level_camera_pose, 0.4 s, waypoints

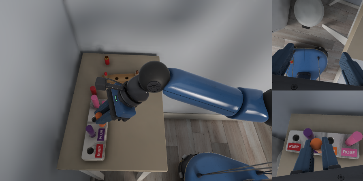R -85 499 202, -64 75 -16, -24 0 97, 20. L 88 482 -70, -8 99 7, -8 -7 99, 94. Camera 612, 4 86 51, 100 -5 0
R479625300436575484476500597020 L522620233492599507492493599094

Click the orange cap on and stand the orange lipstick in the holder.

R472626306436575484476500597000 L522621233
